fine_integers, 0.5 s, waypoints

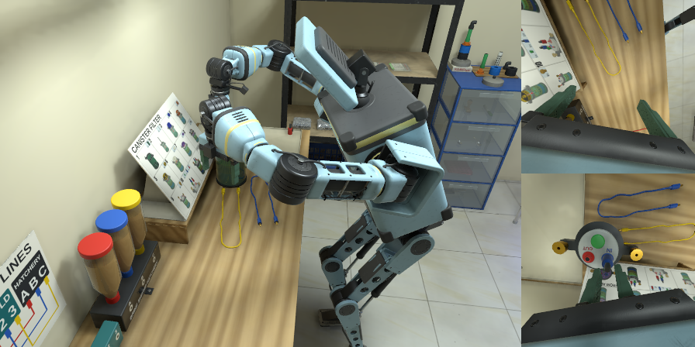R 530 -235 271, 0 1 -100, -12 99 1, 24. L 542 105 282, 0 0 -100, -72 69 0, 110. Base. Camera 510 1105 977, -7 -82 -57, -100 9 0
52976,-23517,27137,-1916,31305,87,2364,54162,10480,28243,12388,-28856,39,10980,0,0,0

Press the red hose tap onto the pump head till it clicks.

52944,-23484,28505,-1925,31308,53,2364,54122,10474,28179,12388,-28853,41,10980,-11,64,0
